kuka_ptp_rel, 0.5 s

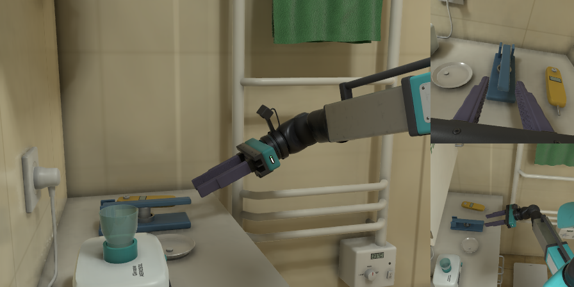R joints -61 76 167 68 -69 83, 199 756 83, -63 64 -43, 71 70 0, 48. Torso joints 671. Camera -536 272 331, 84 51 -17, 52 -85 0

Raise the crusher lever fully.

PTP_REL {A1 0.12, A2 -0.44, A3 6.0, A4 0.77, A5 -0.23, A6 -0.37}
